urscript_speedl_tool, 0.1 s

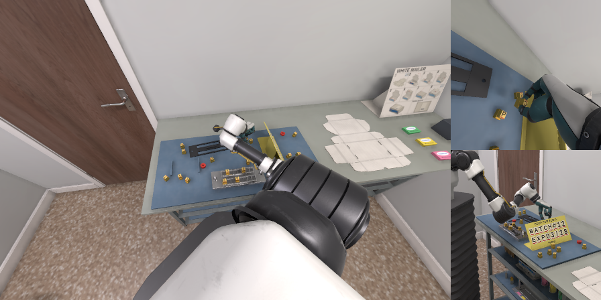R 112 609 534, 33 94 -8, 23 0 97, 3, tips 15 34 124, 16 60 125, 7 44 67, -9 40 58, -21 39 53. Base. Head -46 53. Camera 1548, 0 80 60, 100 0 0

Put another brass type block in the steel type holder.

speedl(in_tool([0.152, 0.056, -0.056, -0.51, 0.02, -1.45]), a=5)
rq_move(255)
set_thumb([0.000, 0.000, 0.000])
set_index([0.000, 0.000, 0.000])
set_middle([0.000, 0.000, 0.000])
set_ring([0.000, 0.000, 0.000])
set_little([0.000, 0.000, 0.000])
set_base([0.000, 0.000, 0.00])
set_head([0.00, 0.00])
